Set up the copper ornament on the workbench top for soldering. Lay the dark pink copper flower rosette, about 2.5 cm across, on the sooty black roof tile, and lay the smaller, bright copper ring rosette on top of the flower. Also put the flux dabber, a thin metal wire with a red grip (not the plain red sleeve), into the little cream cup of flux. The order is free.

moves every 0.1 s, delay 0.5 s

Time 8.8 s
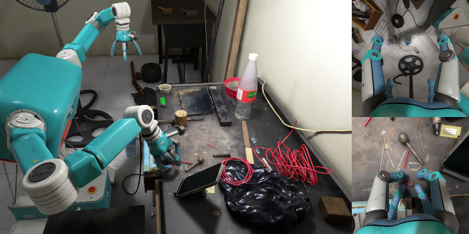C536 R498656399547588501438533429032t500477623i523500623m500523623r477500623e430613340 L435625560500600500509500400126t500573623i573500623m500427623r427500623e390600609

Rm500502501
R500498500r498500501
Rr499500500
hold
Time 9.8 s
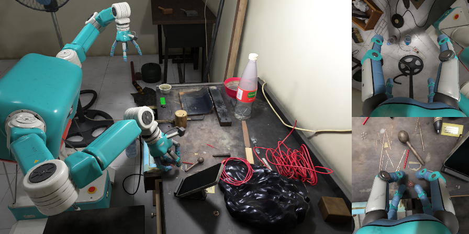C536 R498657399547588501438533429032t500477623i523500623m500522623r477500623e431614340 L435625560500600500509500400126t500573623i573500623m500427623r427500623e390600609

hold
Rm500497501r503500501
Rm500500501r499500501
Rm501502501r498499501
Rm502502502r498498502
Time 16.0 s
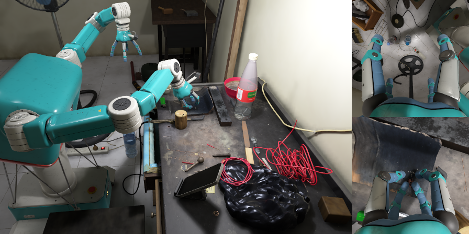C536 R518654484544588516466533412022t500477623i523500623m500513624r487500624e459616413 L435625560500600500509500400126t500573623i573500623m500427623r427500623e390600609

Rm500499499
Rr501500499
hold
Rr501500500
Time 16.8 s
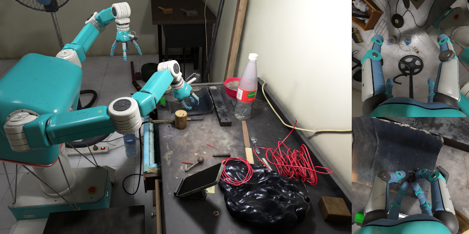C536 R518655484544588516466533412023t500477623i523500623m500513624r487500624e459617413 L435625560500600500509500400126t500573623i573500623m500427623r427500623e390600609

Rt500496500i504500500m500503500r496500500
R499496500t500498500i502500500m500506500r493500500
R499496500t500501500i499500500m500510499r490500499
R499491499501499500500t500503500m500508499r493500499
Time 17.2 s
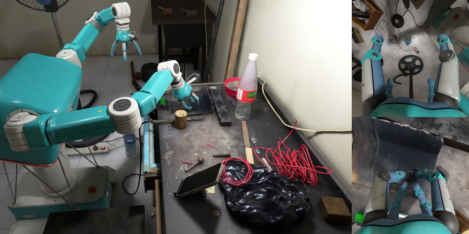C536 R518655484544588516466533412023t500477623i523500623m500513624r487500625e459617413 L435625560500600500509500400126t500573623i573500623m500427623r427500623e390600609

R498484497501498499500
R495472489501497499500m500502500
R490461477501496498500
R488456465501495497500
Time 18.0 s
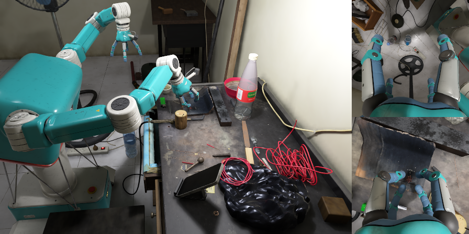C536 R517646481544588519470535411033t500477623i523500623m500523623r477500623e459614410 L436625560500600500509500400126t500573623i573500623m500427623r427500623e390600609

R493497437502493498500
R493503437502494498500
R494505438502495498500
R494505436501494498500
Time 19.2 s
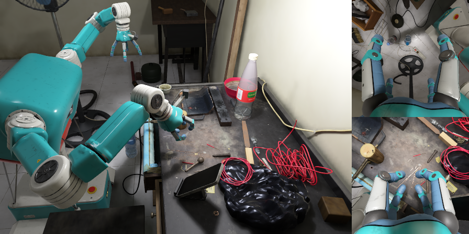C536 R506632408547580538499544410033t500477623i523500623m500523623r477500623e434613343 L435625560500600500509500400126t500573623i573500623m500427623r427500623e390600609

R504509438502494497500
R510513439501494497500
R517517441501494498500
R526522455501494498500
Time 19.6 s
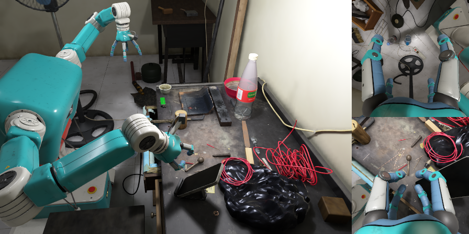C536 R504635381546577545508546412033t500477623i523500623m500523623r477500623e416611332 L435625560500600500509500400126t500573623i573500623m500427623r427500623e390600609

R534526473501495498500
R534525491
R529520504
R521513508
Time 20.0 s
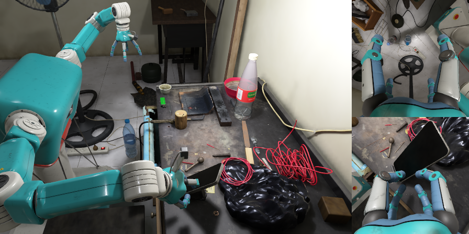C536 R507640354545574551518548414033t500477623i523500623m500523623r477500623e411612329 L435625560500600500509500400126t500573623i573500623m500427623r427500623e390600609

R514509508
R510506506
R507503504
R503501502
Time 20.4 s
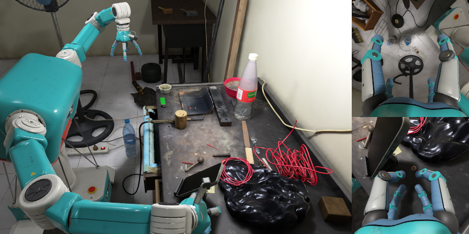C536 R520651345543572555524550417033t500477623i523500623m500523623r477500623e427622337 L436625560500600500509500400126t500573623i573500623m500427623r427500623e390600609

hold
hold
hold
Rm500499500r501500500
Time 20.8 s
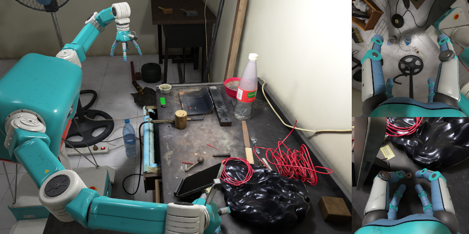C536 R526655348543572555523550416033t500477623i523500623m500523623r477500623e435625343 L435625560500600500509500400126t500573623i573500623m500427623r427500623e390600609

R500498501t500502499i497500499m500497499r503500499
R501499503t500508497i488500495m500488495r512500495
R501499505t500502500i497500499m500496499r504500499
R501499505500499499500t500507498i490500496m500489496r511500496
R501499504t500498502i503500503m500504503r496500503
R501499504t500503499i496500499m500496499r504500499
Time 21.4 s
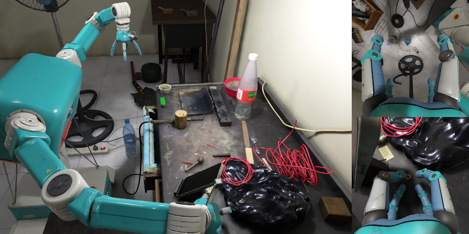C536 R526655348543572554523549416033t500477623i523500623m500523623r477500623e436625343 L436625560500600500509500400126t500573623i573500623m500427623r427500623e390600609

R501499505t500497502i505500503m500506503r494500503
R501499505
R501500505
R501500504
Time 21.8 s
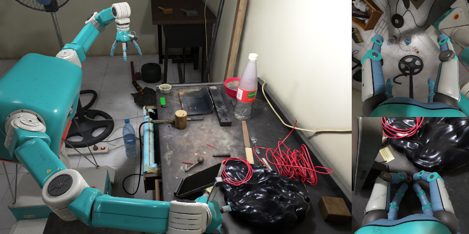C536 R527656350543572555524549416020t500482622i516500621m500516621r484500621e436626344 L435625560500600500509500400126t500573623i573500623m500427623r427500623e390600609

R501500503
R500501502
R499501501
R499502500
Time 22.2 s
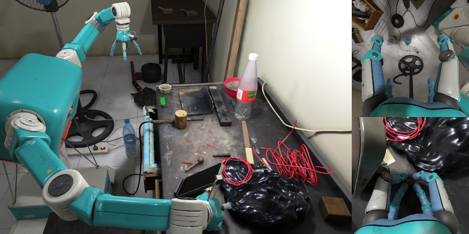C536 R528656352543572555524549416023t500481623i518500622m500518622r483500623e436626344 L435625560500600500509500400126t500573623i573500623m500427623r427500623e390600609

R500502500
R499498500
R499498500
hold
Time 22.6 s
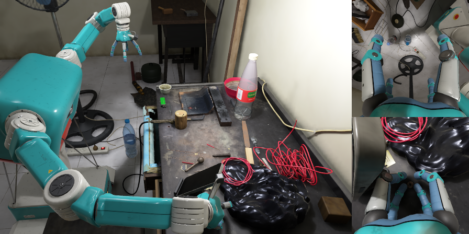C536 R528657353543572555524549416026t500480623i519500623m500520623r481500623e436626344 L435625560500600500509500400126t500573623i573500623m500427623r427500623e390600609

hold
hold
hold
R500500500
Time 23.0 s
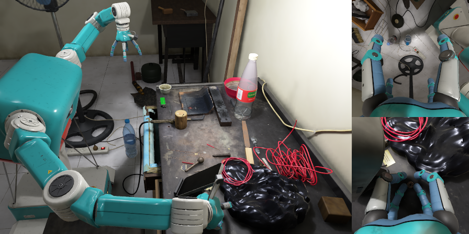C536 R528657353543572555524549416025t500480623i519500623m500519623r481500623e436627344 L435625560500600500509500400126t500573623i573500623m500427623r427500623e390600609

hold
hold
Rm500495500r505500500
hold
R500500500m500496501r504500501
Rm500498500r502500500
R499499500
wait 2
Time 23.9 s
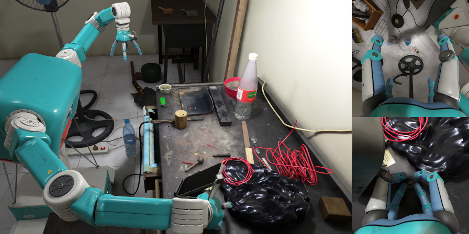C536 R528657353543572555524549416024t500480623i519500623m500518623r482500623e436627344 L435625560500600500509500400126t500573623i573500623m500427623r427500623e390600609

hold
hold
Rm500493498r507500498
hold
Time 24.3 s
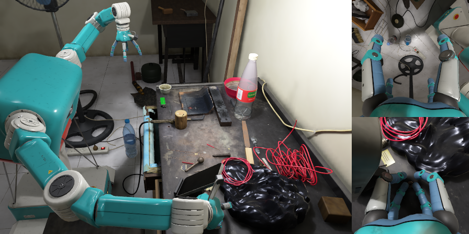C536 R528658353543572555524549416021t500480623i519500623m500515624r485500624e436627344 L435625560500600500509500400126t500573623i573500623m500427623r427500623e390600609

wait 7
R499497500m500496498r504500498
R499494499
R497491493
R493489486
R488485477
R482480473m500497499r502500499
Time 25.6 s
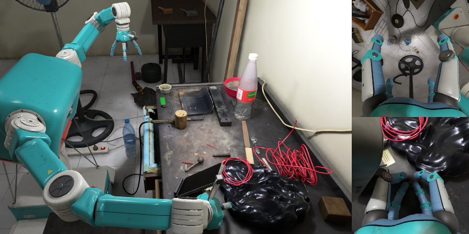C536 R528658353543572555524549416021t500480623i519500623m500515624r485500624e436627344 L435625560500600500509500400126t500573623i573500623m500427623r427500623e390600609

R473475480500502500500
R464473492500504500500
R462475510500505500500
R465480527501505500500
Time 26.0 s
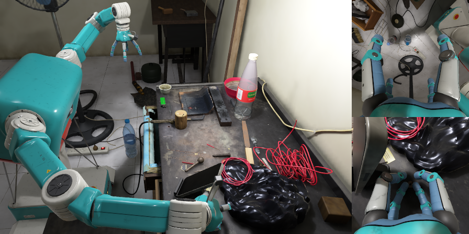C536 R526654349543572555524549416021t500480623i519500623m500515624r485500624e436625343 L435625560500600500509500400126t500573623i573500623m500427623r427500623e390600609

R470484540501505501500
R475485548501505501500
R481487553500505500500
R488488556500505500500
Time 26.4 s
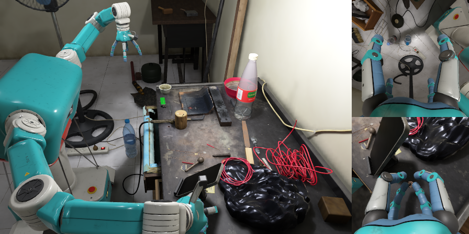C536 R514644343546572553521549415021t500480623i519500623m500515624r485500624e425620335 L435625560500600500509500400126t500573623i573500623m500427623r427500623e390600609

R495489557501505500500
R500490558501506500500
R503491558500506500500
R504490557500506500500e536512513
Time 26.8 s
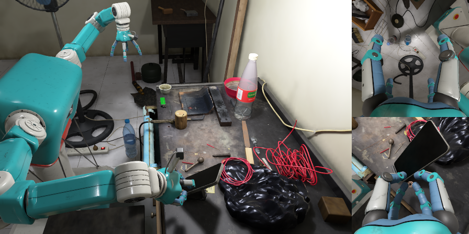C536 R503638360550572549513549414021t500480623i519500623m500515624r485500624e407610328 L435625560500600500509500400126t500573623i573500623m500427623r427500623e390600609

R505491558501506500500e540511518
R504491557501506500500e542509523
R505492557500506500500e543506528
R505491557500506500500
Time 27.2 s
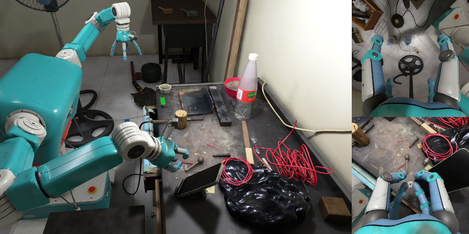C536 R502634384554572544506549413021t500480623i519500623m500515624r485500624e409610329 L435625560500600500509500400126t500573623i573500623m500427623r427500623e390600609

R504492557500506500500
R505493556500506500500
R505492556501506500500
R504493557501506500500
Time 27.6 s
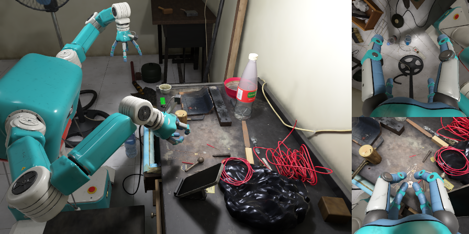C536 R505631409557572540499549413021t500480623i519500623m500515624r485500624e425615336 L436625560500600500509500400126t500573623i573500623m500427623r427500623e390600609

R505498557500506500500
R505505557500506499500
R504512554500506499500
R504519549500506500500
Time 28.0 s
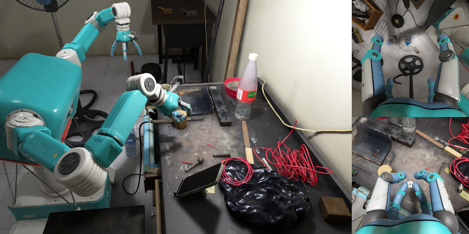C536 R507628433560572534491549413021t500480623i519500623m500515624r485500624e443615352 L436625560500600500509500400126t500573623i573500623m500427623r427500623e390599609

R503524544500506500500
R503526537500505500500
R502524529500504500500
R501521523500503500500
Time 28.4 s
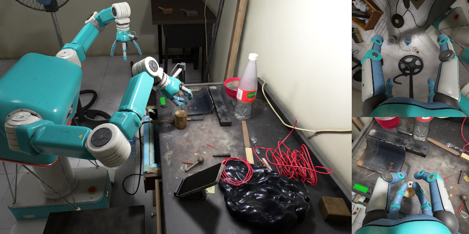C536 R510629457563572529483549415021t500480623i519500623m500515624r485500624e455614374 L436625560500600500509500400126t500573623i573500623m500427623r427500623e390599609

R501517517501503500500
R500513513
R500507507500501499500
R499503503
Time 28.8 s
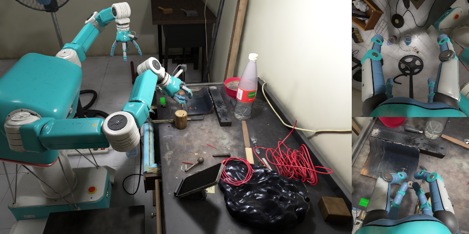C536 R512640475565572523476549416021t500480623i519500623m500515624r485500624e460618393 L436625560500600500509500400126t500573623i573500623m500427623r427500623e390599609

hold
hold
hold
R501499500
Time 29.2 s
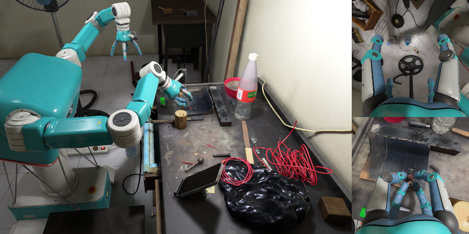C536 R512647482566572521473549417021t500480623i519500623m500515624r485500624e460621401 L436625560500600500509500400126t500573623i573500623m500427623r427500623e390599609

R502500500
R503501501
R503501501
R503501501
R504501501
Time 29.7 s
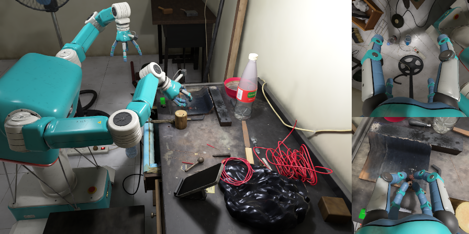C536 R512648482566572521473549417021t500480623i519500623m500515624r485500624e460622402 L435625560500600500509500400126t500573623i573500623m500427623r427500623e390599609

R504501501
R503502501
R503502501
R504501501
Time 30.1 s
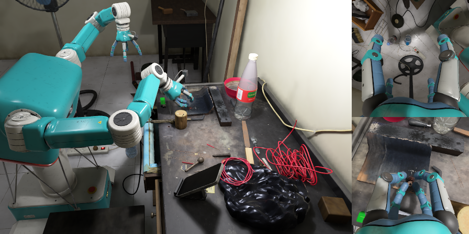C536 R514649482566572521473549417021t500480623i519500623m500515624r485500624e460622403 L435625560500600500509500400126t500573623i573500623m500427623r427500623e390599609

R504500501
R503501501
R502502500
R501502500
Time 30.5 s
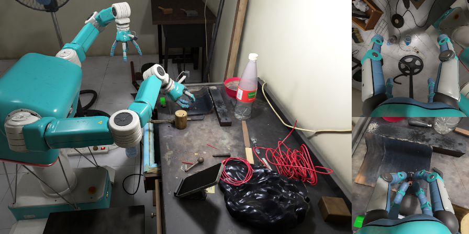C536 R516651483566572521473549417021t500480623i519500623m500515624r485500624e460623404 L435625560500600500509500400126t500573623i573500623m500427623r427500623e390599609

R500502500
R499502500
R499502500
R499503500
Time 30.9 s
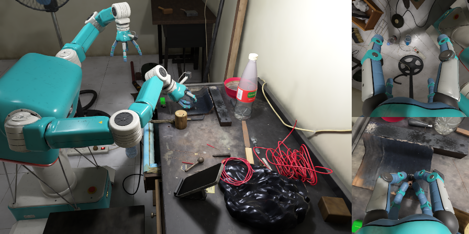C536 R518652483566572521473549417021t500480623i519500623m500515624r485500624e460624404 L435625560500600500509500400126t500573623i573500623m500427623r427500623e390599609

R499503500500500501500
R499503500
R500498500500500500500m500498499r501500499
hold
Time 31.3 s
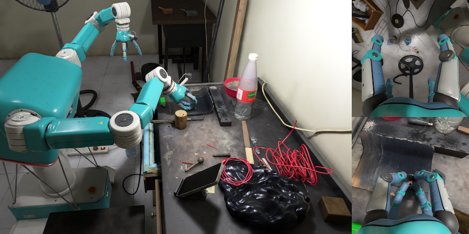C536 R518653483566572521473549417021t500480623i519500623m500515624r485500624e460625404 L435625560500600500509500400126t500573623i573500623m500427623r427500623e390599609

hold
Rm500499500r502500500
hold
hold
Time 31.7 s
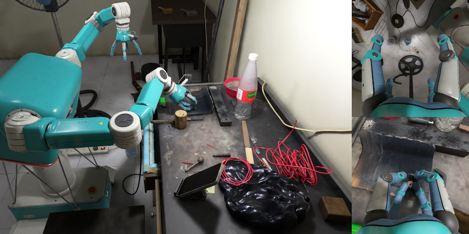C536 R518654483566572521473549417021t500480623i519500623m500515624r485500624e460625404 L435625560500600500509500400126t500573623i573500623m500427623r427500623e390599609

hold
hold
R499498500m500499500r501500500
Rm500500499r500500499
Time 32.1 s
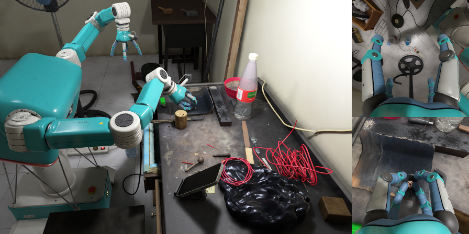C536 R518654483566572521473549417021t500480623i519500623m500515624r485500624e460625405 L435625560500600500509500400126t500573623i573500623m500427623r427500623e390599609

R499497500t500498500i502500500m500502500r498500500
R499496500m500503500r497500500
R499496500t500499500i501500500m500504500r496500500
R499494499t500501500i499500500m500505499r495500499
R500487499m500503499r497500499
